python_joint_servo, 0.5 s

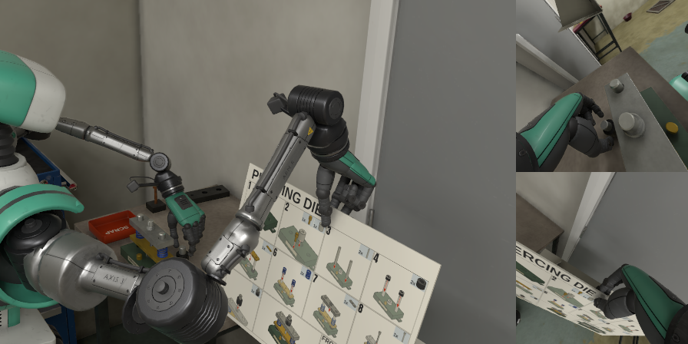R joints 111 76 -64 90 87 -105 12, 444 -439 403, -18 -1 -98, 98 2 -18, 0, tips 16 39 124, 25 50 126, 7 51 124, -10 43 56, -22 42 51. L joints 94 52 -107 96 117 -44 -52, 490 128 42, 0 0 -100, -18 98 0, 25, tips 15 -19 124, 15 -75 125, 7 -43 75, -10 -40 66, -21 -39 60. Torso joints 259. Base. Camera -213 -1112 907, 55 73 -42, 81 -58 4
right.servo_j([1.946, 1.320, -1.110, 1.570, 1.523, -1.840, 0.210])
right.gripper.move(0.000)
right.move_thumb(0.016, 0.039, 0.124)
right.move_index(0.025, 0.050, 0.126)
right.move_middle(0.007, 0.051, 0.124)
right.move_ring(-0.010, 0.043, 0.056)
right.move_little(-0.022, 0.042, 0.051)
left.servo_j([1.644, 0.899, -1.870, 1.668, 2.044, -0.766, -0.907])
left.gripper.move(0.025)
left.move_thumb(0.015, -0.019, 0.124)
left.move_index(0.015, -0.075, 0.125)
left.move_middle(0.007, -0.043, 0.075)
left.move_ring(-0.010, -0.040, 0.066)
left.move_little(-0.021, -0.039, 0.060)
torso.move(0.259)
base.move(0.000, 0.000, 0.000)

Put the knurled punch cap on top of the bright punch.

right.servo_j([1.948, 1.316, -1.108, 1.567, 1.523, -1.845, 0.211])
right.move_thumb(0.025, 0.075, 0.104)
right.move_index(0.017, 0.029, 0.115)
right.move_middle(0.005, 0.037, 0.116)
right.move_ring(-0.011, 0.042, 0.056)
right.move_little(-0.021, 0.041, 0.051)
left.servo_j([1.612, 0.890, -1.868, 1.652, 2.037, -0.745, -0.925])
left.gripper.move(0.014)
left.move_thumb(0.015, -0.027, 0.124)
left.move_index(0.015, -0.068, 0.125)
left.move_little(-0.022, -0.039, 0.059)
